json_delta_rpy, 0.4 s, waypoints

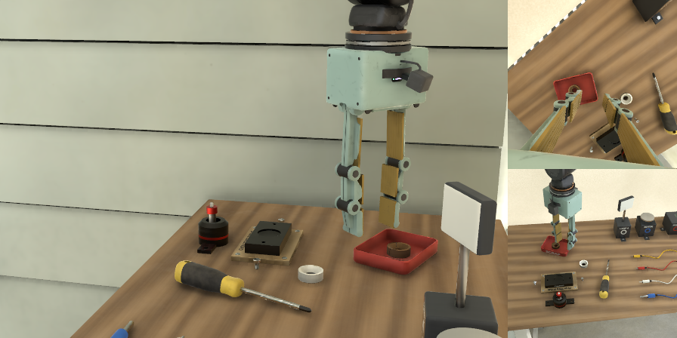R 699 -586 929, 1 -1 -100, -70 72 -2, 56. Camera -237 -620 1234, 94 21 -25, 22 -98 0

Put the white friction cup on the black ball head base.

{"arm": {"position": {"x": -77.0, "y": 79.2, "z": -9.4}, "rotation": {"roll": 0.3, "pitch": 0.8, "yaw": -4.4}}}
